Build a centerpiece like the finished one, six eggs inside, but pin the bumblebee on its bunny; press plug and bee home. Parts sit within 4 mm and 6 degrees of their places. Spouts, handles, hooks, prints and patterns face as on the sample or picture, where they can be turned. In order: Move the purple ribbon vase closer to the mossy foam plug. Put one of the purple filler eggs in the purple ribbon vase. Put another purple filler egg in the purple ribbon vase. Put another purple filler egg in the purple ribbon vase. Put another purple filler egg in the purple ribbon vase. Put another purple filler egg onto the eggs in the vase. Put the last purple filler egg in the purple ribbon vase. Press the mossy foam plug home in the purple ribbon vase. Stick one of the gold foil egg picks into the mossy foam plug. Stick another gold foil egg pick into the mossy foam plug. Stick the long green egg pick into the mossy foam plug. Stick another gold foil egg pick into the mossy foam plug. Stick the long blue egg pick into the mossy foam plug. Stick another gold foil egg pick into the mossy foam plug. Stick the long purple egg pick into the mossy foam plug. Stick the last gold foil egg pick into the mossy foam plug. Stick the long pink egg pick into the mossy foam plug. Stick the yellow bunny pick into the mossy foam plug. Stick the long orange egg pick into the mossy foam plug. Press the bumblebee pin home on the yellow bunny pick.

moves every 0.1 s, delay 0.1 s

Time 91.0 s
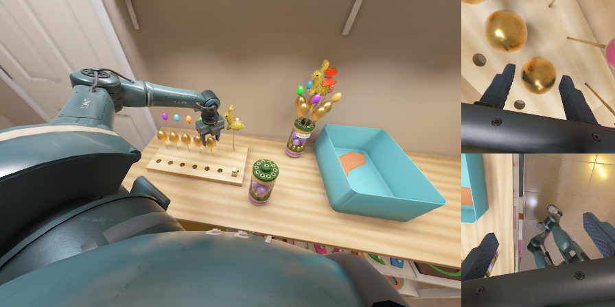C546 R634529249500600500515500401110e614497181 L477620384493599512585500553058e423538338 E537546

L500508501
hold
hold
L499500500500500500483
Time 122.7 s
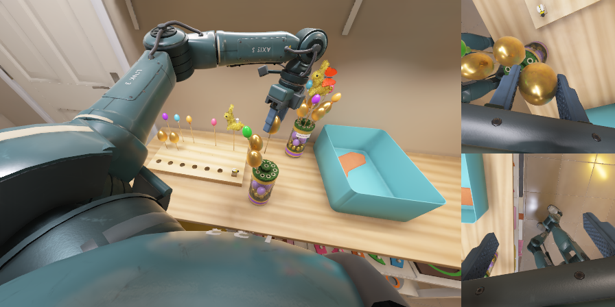C546 R634530249500600500515500401110e614497180 L533573346479597490571522567044e470521343 E537546

L505504495
L502502499
hold
L500500500
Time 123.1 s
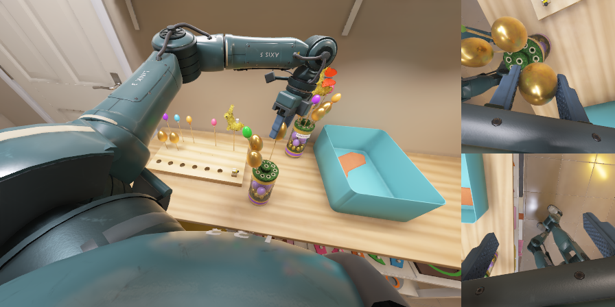C546 R634530249500600500515500401110e614497180 L536575343479597489571523567044e473521343 E537546

hold
L499503499500500499500
L499506498
L498508498
L498510498
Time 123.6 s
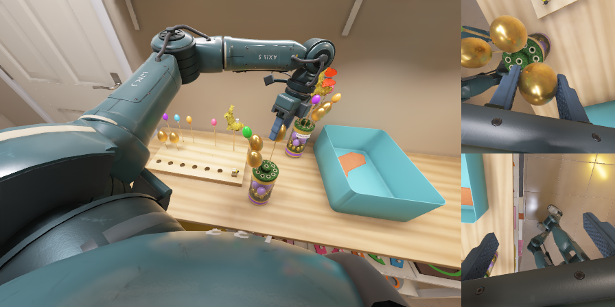C546 R634530249500600500515500401110e614497180 L536576342480597489571522567044e472522343 E537546

L498513498
L498515497
L499514497
L499511497
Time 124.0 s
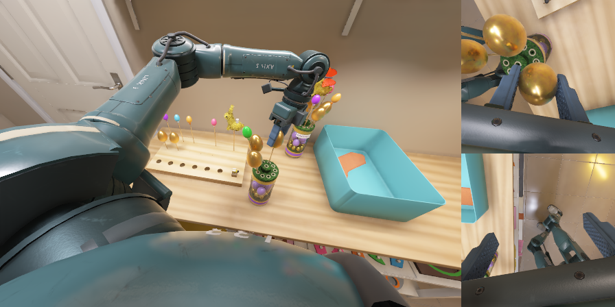C546 R634530249500600500515500401110e614497180 L535582341480597489571522567044e471524344 E537546

L499506499
hold
hold
hold
L500500500500500500510
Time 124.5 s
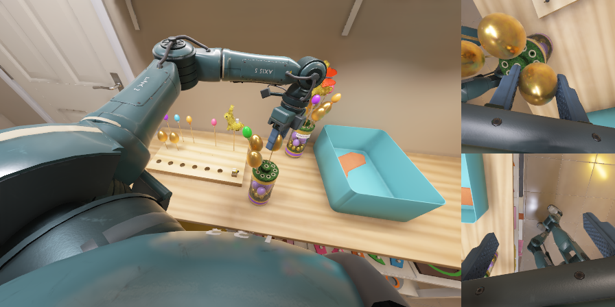C546 R634530249500600500515500401110e614497180 L535584341480597489571522567044e471526344 E537546

L500500500500500500507
hold
hold
L501497500
